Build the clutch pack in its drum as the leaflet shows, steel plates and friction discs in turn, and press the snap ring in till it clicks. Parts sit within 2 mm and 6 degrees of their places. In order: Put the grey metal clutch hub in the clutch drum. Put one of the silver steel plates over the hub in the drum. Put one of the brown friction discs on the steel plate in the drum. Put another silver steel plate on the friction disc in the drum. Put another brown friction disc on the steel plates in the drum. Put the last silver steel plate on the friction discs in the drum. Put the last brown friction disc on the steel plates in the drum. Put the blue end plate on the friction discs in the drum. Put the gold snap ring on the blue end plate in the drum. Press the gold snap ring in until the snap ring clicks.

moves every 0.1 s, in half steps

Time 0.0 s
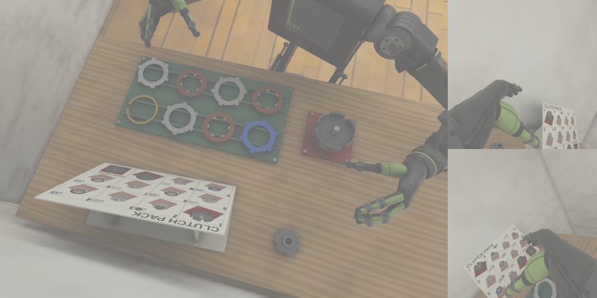C572 R467650367519531407403489476096t515488623i521606624m504606625r487607622l472604602e451701448 L566654275403525500511541590096t515512623i521394624m504394625r487393622l472396602e670694329

R499498501 L499498501
Lm500502500
Li498500500m500519499r500511501l500502501
R501500501 L501498501i496500500m500544485r500542494l502524507
Li495500500m502555462r502564467l506554496
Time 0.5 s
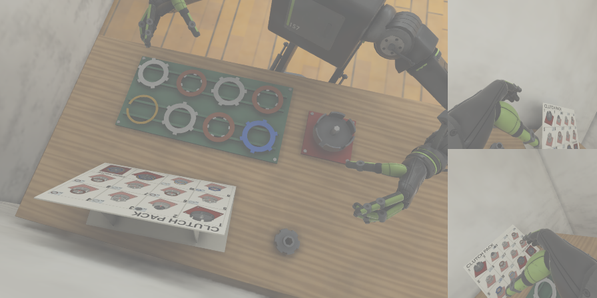C572 R467650367519531407403489476096t515488623i521606624m504606625r487607622l472604602e451701448 L566654275403525500511541591086t515512623i518395624m504427618r487422620l473410608e670694329

Lm502541456r503551448l507561468
Li498500500m502518469l505539455
Ll501511465
Lm500501494l500499483
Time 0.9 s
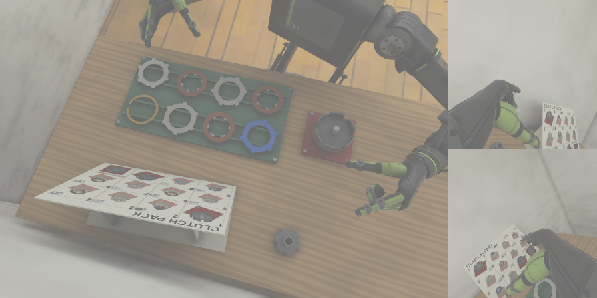C572 R467650367519531407403489476096t515488623i521606624m504606625r487607622l472604602e451701448 L566654275403525500511541591072t515512623i516395624m506456579r490460571l478461564e670694329

Lm500500495r500500495
Rm500498500
Ri498500500m500481499r500489501l500498501
Ri496500500m500456485r500458494l502476507
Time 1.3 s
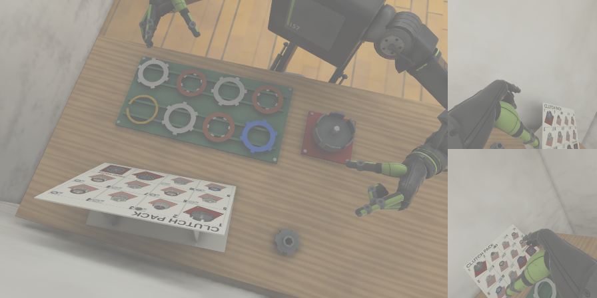C572 R467650367519531407403489476096t515488623i521606624m504601625r487604622l472604603e451701448 L566654275403525500511541591072t515512623i516395624m506456574r490460567l478461560e670694329

Ri495500500m502445462r502437467l506446496
Rm502458456r503449447l507439468
Ri498500500m502482469r502476456l505461455
Rl501489465
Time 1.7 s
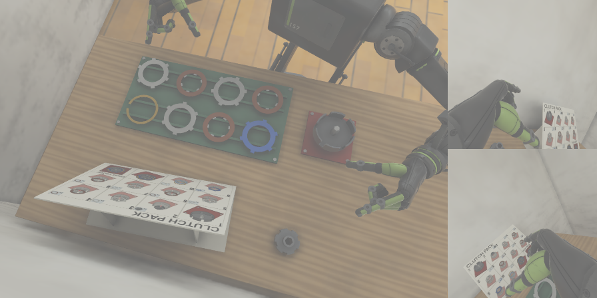C572 R467650367519531407403489476071t515488623i516604624m506544580r490539572l479538570e451701448 L566654275403525500511541591072t515512623i516395624m506456574r490460566l478461560e670694329

Rm500499494r500500496l500501483
Rm500500495r500500498
R499492501r500501496l501500497 L499494501
R499480501r500500498e500482500 L499480501e500482500
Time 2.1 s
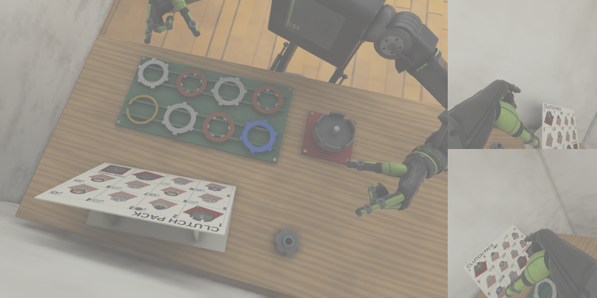C572 R467650367519531407403489476072t515488623i516605624m506544575r490540569l478539560e451701448 L566653275403525500511541591072t515512623i516395624m506456574r490460566l478461560e670694329

R501464501r500500498e500464500 L500462500e500464500
R501450501r500500499e499452499 L501448501e500452500
R499444501e496446496 L500446503e500448497
R499452501e499452499 L499452501e501454499
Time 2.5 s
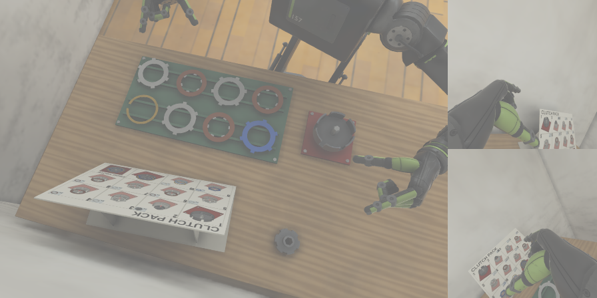C572 R466639367519531407403489476072t515488623i516605624m506544574r490540567l479539560e450691447 L566642275403525500511541591072t515512623i516395624m506456574r490460566l478461560e670684329

R500458503e500460500 L499458501e500458500
R501464501e503466503 L501462501e499464501
R501474501e505476506 L501472501e498474504
hold
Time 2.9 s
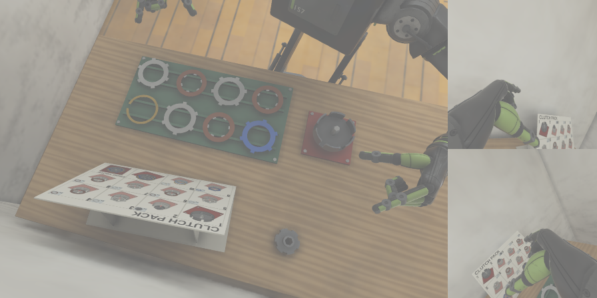C572 R467632367519531407403489476072t515488623i516605624m506544574r490540567l479539560e451684448 L566636275403525500511541591072t515512623i516395624m506456574r490460566l478461560e670677329

hold
L500500503
hold
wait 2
R503498500499498499500
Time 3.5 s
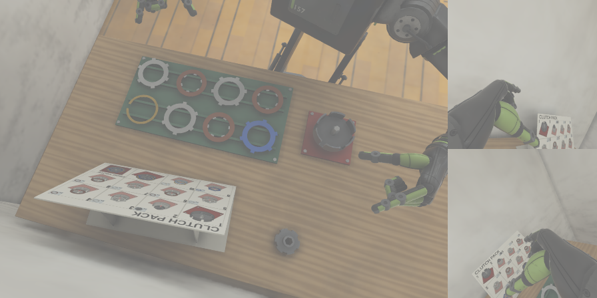C572 R467633367519531407403489476072t515488623i516605624m506544574r490540567l479539560e451684448 L566636275403525500511541591072t515512623i516395624m506456574r490460566l478461560e670677329

R510498496499494496500
R519500491498488491500e500498500
R527500488496484487500e500496506
R535498487495480483500e500498503
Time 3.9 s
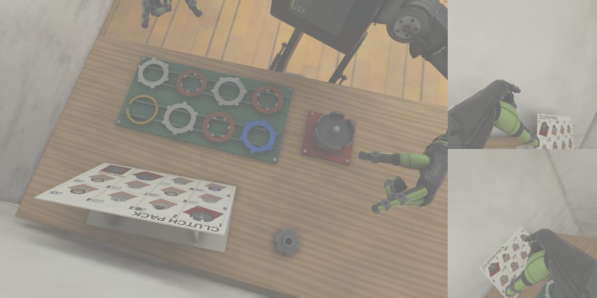C572 R470633365526529408405493471072t515488623i516605624m506544574r490540567l479539560e451684448 L566636275403525500511541591072t515512623i516395624m506456574r490460566l478461560e670677329

R544496486494476479500e501500499
R553498484494470473500e501502499
R560496486494466467500e501502499
R564492490496462460500e500500500
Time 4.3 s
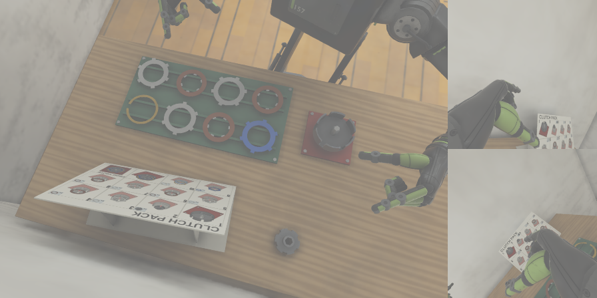C572 R481632362548519414412508453072t515488623i516606624m506544574r490540567l479539560e451684448 L566636275403525500511541591072t515512623i516395624m506456574r490460566l478461560e670677329

R568486494496460455500e500498500
R572480499498458448500e500500500
R571474506500456441500e501502499
R566464513501456434500e500502500
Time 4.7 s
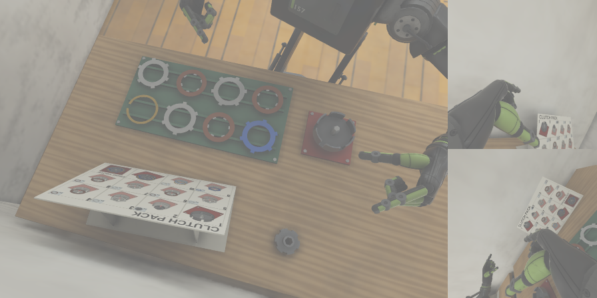C572 R499627361576491435443538427072t515488623i516606624m506544574r490540567l479539560e451684447 L566636275403525500511541591072t515512623i516395624m506456574r490460566l478461560e670677329

R560456518505454425500e500502500
R550446522508452417500e501502499
R533440524512454413500e501504499
R515434522517454409500e500504500
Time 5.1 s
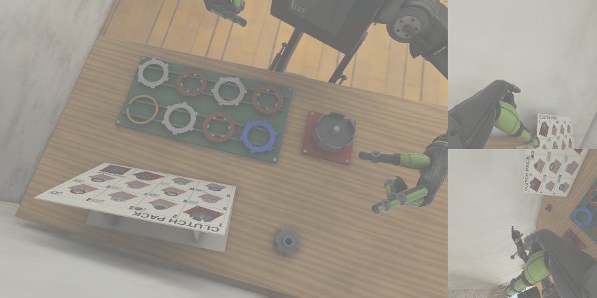C572 R509617366577453457492559420072t515488623i516606624m506544574r490540567l479539560e451684447 L566636275403525500511541591072t515512623i516395624m506456574r490460566l478461560e670677329

R495430518521454402500e501504499
R477432510526454398500e502504496
R463442501531454398500e500504497
R452454489536452397500e500502497
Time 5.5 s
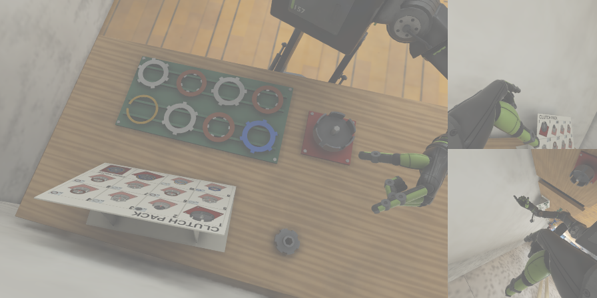C572 R504600368533413464567548443072t515488623i516606624m506544574r490540567l479539560e451684447 L566636275403525500511541591072t515512623i516395624m506456574r490460566l478461560e670677329

R441468478540454396500e501502499
R431484463544456394500e500502500
R424504453547460394500
R423524443548464396500
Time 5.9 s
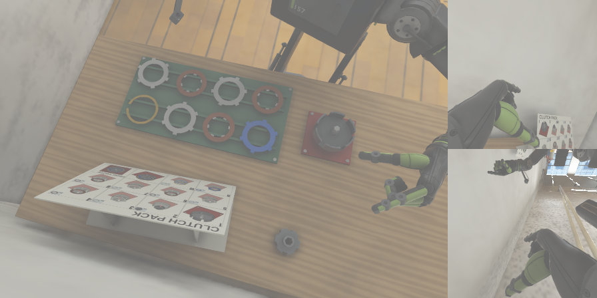C572 R490596361486419442597501476072t515488623i516606624m506544574r490540567l479539560e451684447 L566636275403525500511541591072t515512623i516395624m506456574r490460566l478461560e670677329

R426544437551466396500
R433564433552468397500
R443584435554472399500e500502500
R456600440554476402500e502500496
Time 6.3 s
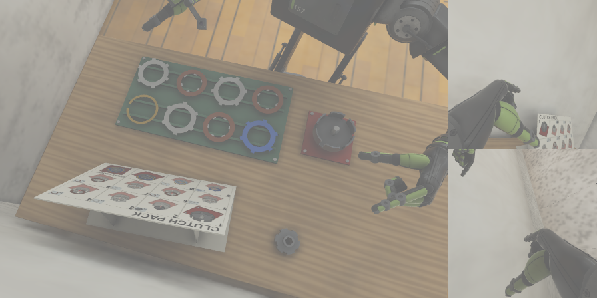C572 R472613344460479411571431484072t515488623i516606624m506544574r490540567l479539560e451684447 L566636275403525500511541591072t515512623i516395624m506456574r490460566l478461560e670677329

R470612446556480405500e500500497
R483616458556484410500
R496620469557488415500
R506620480557490420500
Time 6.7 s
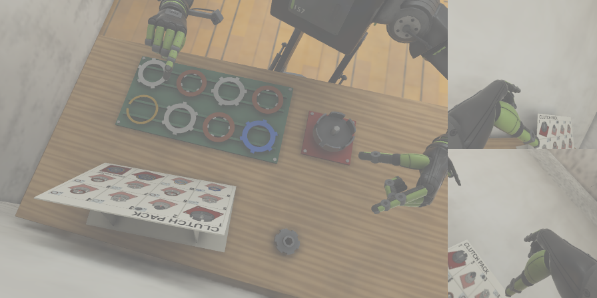C572 R468641333479540411518412456072t515488623i516606624m506544574r490540567l479539560e451684446 L566636275403525500511541591072t515512623i516395624m506456574r490460566l478461560e670677329

R516616494555494427500
R524608505554496434500
R529600514552496439500
R533590521550498446500
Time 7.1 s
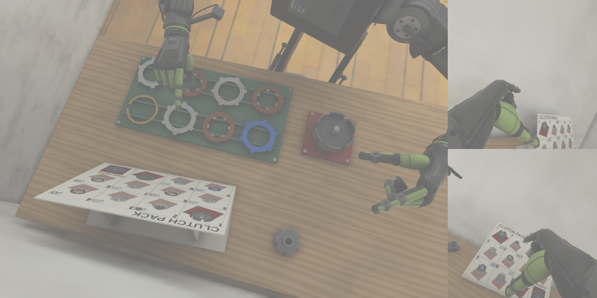C572 R475666334513574434480437425072t515488623i516606624m506544574r490540567l479539560e451684447 L566636275403525500511541591072t515512623i516395624m506456574r490460566l478461560e670677329

R534578526546500452500e497492500
R534566528543500458500
R531554531540500463500
R530544530535500470500
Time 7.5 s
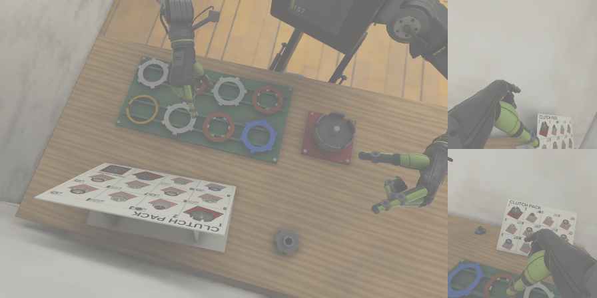C572 R483682341539583460465474410072t515488623i516606624m506544574r490540567l479539560e451683447 L566636275403525500511541591072t515512623i516395624m506456574r490460566l478461560e670677329

R524536527529500476500
R520528522523500481500
R515520519518500487500
R511512515513500491500
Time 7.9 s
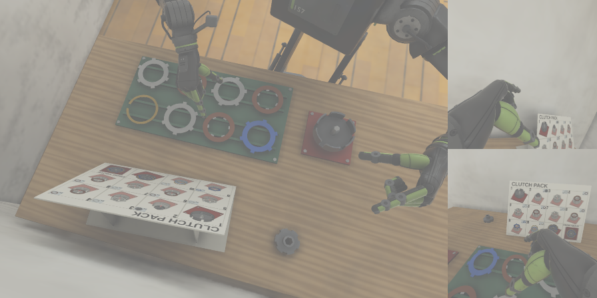C572 R488689346551582475463496407072t515488623i516606624m506544574r490540567l479539560e451684446 L566636275403525500511541591072t515512623i516395624m506456574r490460566l478461560e670677329

R505504509
R501500504501498499500
R500498503
hold
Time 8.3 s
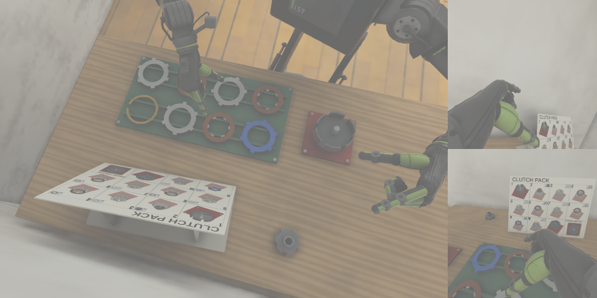C572 R489690347553582478463499407072t515488623i516606624m506544574r490540567l479539560e451683446 L566636275403525500511541591072t515512623i516395624m506456574r490460566l478461560e670677329

hold
hold
hold
R501496504
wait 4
L499500501
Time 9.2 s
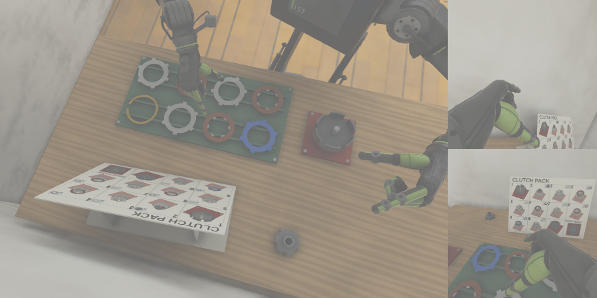C572 R489689347553582478463499407072t515488623i516606624m506544574r490540567l479539560e451683446 L566636275403525500511541591072t515512623i516395624m506456574r490460566l478461560e670677329

L496506496501500499500
L495514488504498496500e492504494
L491524481506498495500e486508491
L487532477510498493500e484510488
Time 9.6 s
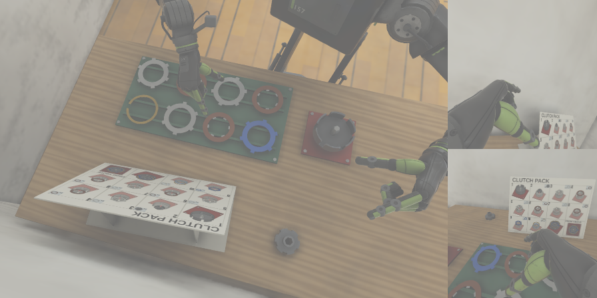C572 R489689347553582478463499407072t515488623i516606624m506544574r490540567l479539560e451683447 L565640272404527500511538592072t515512623i516395624m506456574r490460566l478461560e669678328

L481542474512498492500e481508485
L476548471512500489500e475510482
L470554470512500486500e473508479
L464560473512500484500e468506477
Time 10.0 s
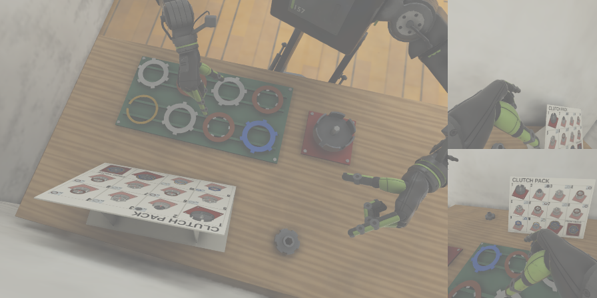C572 R489689347553582478463499407072t515488623i516606624m506544574r490540567l479539560e451683447 L560651266406534503513529595072t515512623i516395624m506456574r490460566l478461560e664679324

L460568474512502481500e466504474
L454570477512502478500e460500471
L453572481511504474500e459496470
L451572485510504472500e455490468
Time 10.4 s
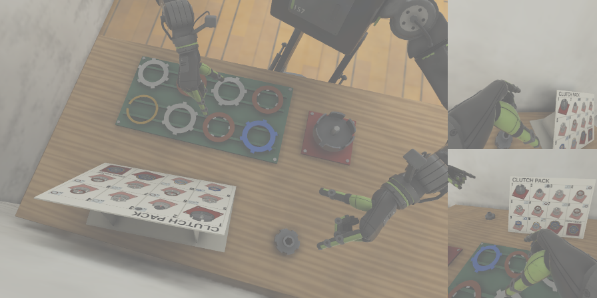C572 R489689347553582478463499407072t515488623i516606624m506544574r490540567l479539560e451683447 L550667260413549509519517597072t515512623i516395624m506456574r490460566l478461560e656680318

L452572487507504469500e455484468
L455568490506504468500e452480468
L461564490504504466500e453476470
L466560490500504465500e455470471
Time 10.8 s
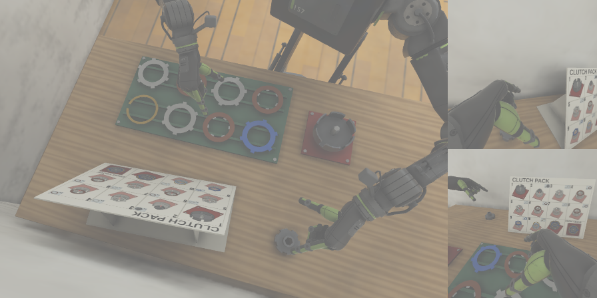C572 R489689347553582478463499407072t515488623i516606624m506544574r490540567l479539560e451683447 L541683258427567515525507596072t515512623i516395624m506456574r490460566l478461560e646676311

L475552488497504464500e457466474
L485542487496502466500e461466479
L494536484496502466500e460466480
L498528483494500467500e463466483
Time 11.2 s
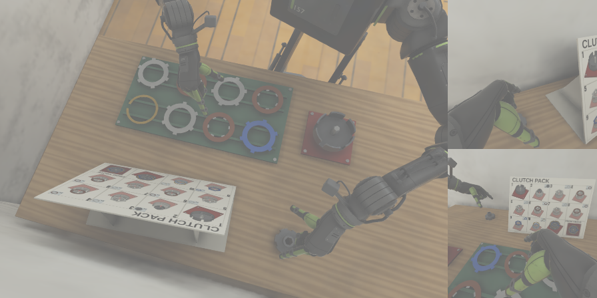C572 R489689347553582478463499407072t515488623i516606624m506544574r490540567l479539560e451683447 L538694254447584515529501596072t515512623i516395624m506456574r490460566l478461560e638669307

L505520482493500471500e472468487
L508514482493498474500e478466491
L512508484494498479500e478470491
L511504485495498483500e485478495
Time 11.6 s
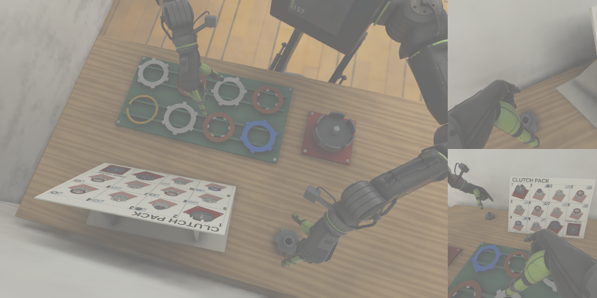C572 R489689347553582478463499407072t515488623i516606624m506544574r490540567l479539560e451683447 L540699250464593511528500596072t515512623i516395624m506456574r490460566l478461560e633662304

L509502489496498487500e485484495
L506498495496500493500
L504498499497500497500
hold
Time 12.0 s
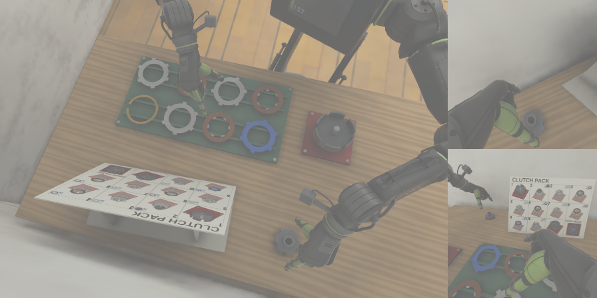C572 R489689347553582478463499407072t515488623i516606624m506544574r490540567l479539560e451683447 L542699248470595508528500596072t515512623i516395624m506456574r490460566l478461560e631660304

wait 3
L500496503
L501494504
hold
hold
